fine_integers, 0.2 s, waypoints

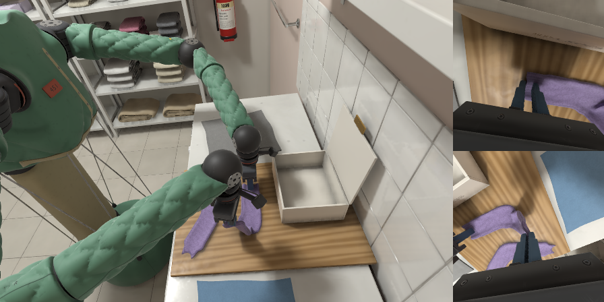R 724 -467 127, 0 0 -100, -27 -96 0, 3. L 789 -262 15, 0 -5 -100, -7 -100 5, 14. Camera 767 -846 750, -5 72 -69, 99 -4 -12
72407,-46696,12677,-31087,4288,-24,345,78936,-26238,1478,30883,-1128,-23,1387

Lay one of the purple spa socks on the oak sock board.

72387,-46744,12647,-31132,4101,-94,595,78889,-26820,1503,30882,-1154,7,687
